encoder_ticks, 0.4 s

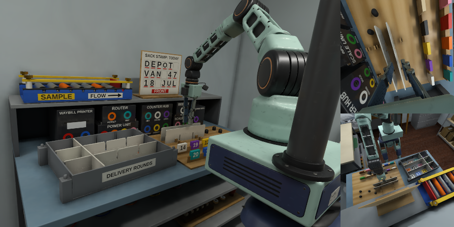R joints 40 53 28 79 -28 54 -95, 572 -231 898, 0 0 -100, -100 2 0, 28. Torso joints 392. Base. Camera -196 522 1171, 75 -62 -23, -62 -78 9
2503,2653,2363,2951,1735,2665,973,28,392,0,0,2048

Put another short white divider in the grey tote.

2496,2675,2353,2953,1726,2640,980,23,392,0,0,2048
